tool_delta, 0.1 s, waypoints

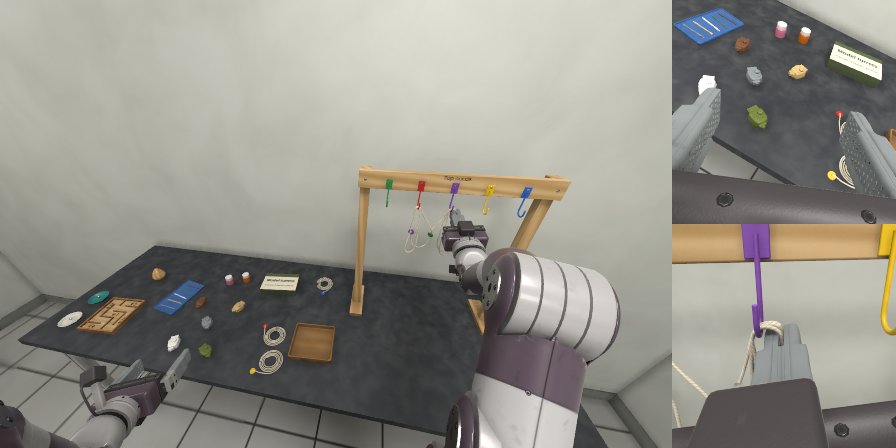R 347 315 572, 16 -18 97, 97 -16 -19, 2. L -408 549 282, -17 40 90, 98 -7 21, 94. Base. Head -10 31. Camera 800, 0 52 86, 100 0 0

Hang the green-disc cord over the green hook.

R532511500506486452498 L500500500 B500501501 E501500
